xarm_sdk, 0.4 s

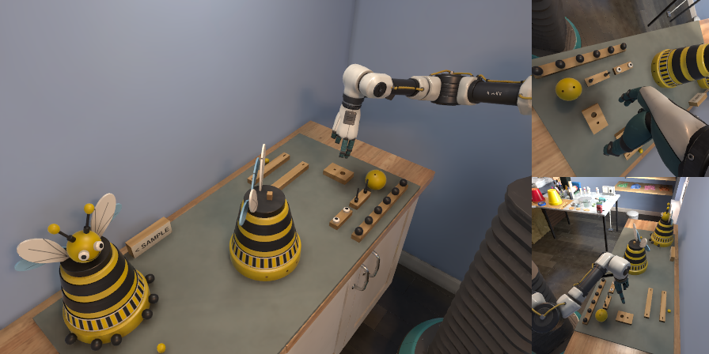R 379 -543 196, -16 -45 -88, 49 74 -46, 89, tips 15 -6 124, 24 99 126, 6 98 126, -10 40 66, -21 39 59. Base. Camera 975 398 928, -25 -73 -63, -95 32 -1
arm.set_servo_cartesian([378.7, -542.8, 195.7, -152.2, 5.8, 149.7])
arm.set_gripper_position(789)
arm.move_thumb(14.5, -5.6, 124.1)
arm.move_index(23.8, 98.6, 125.6)
arm.move_middle(6.1, 98.4, 125.5)
arm.move_ring(-9.7, 40.4, 66.2)
arm.move_little(-21.1, 39.4, 59.4)
base.move(0.0, 0.0, 0.0)

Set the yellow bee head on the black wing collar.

arm.set_servo_cartesian([354.6, -530.2, 171.9, -155.8, 0.1, 166.3])
arm.set_gripper_position(787)
arm.move_thumb(14.6, -5.5, 124.1)
arm.move_index(23.7, 98.3, 125.4)
arm.move_middle(6.0, 98.6, 125.5)
arm.move_ring(-9.7, 40.5, 65.9)
arm.move_little(-21.8, 39.4, 59.0)
base.move(-0.1, -0.1, 0.0)
